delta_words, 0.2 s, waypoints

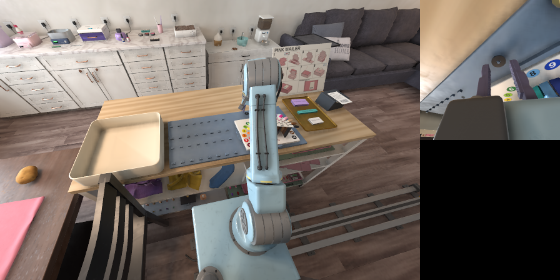R 208 566 677, -1 100 -1, 95 0 -30, 32. Camera 608, 0 78 62, 100 0 0

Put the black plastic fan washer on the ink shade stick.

R right 2 down 9 near 1 tipaway 0
